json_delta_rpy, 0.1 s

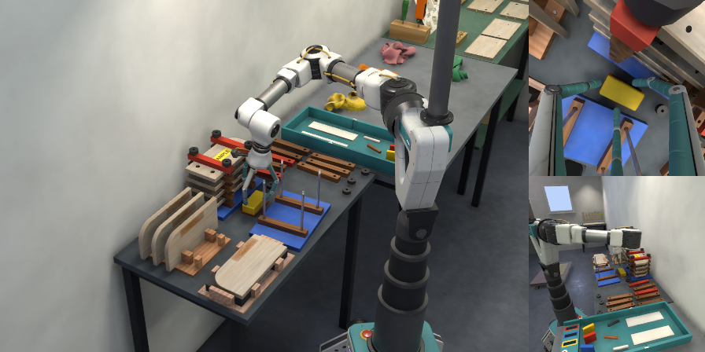R 468 -282 62, 15 -10 -98, -57 -82 0, 68, tips 0 -40 200, 35 20 199, -36 20 199. Base. Camera 608 1574 1437, -8 -82 -57, -100 10 0

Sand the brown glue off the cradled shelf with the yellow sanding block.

{"arm": {"position": {"x": -0.5, "y": 1.0, "z": -8.6}, "grip": 0.37, "thumb": {"thumb_x": 0.0, "thumb_y": 3.2, "thumb_z": 0.0}, "index": {"index_x": -2.1, "index_y": -1.0, "index_z": 0.1}, "middle": {"middle_x": 1.7, "middle_y": -0.9, "middle_z": 0.0}}}
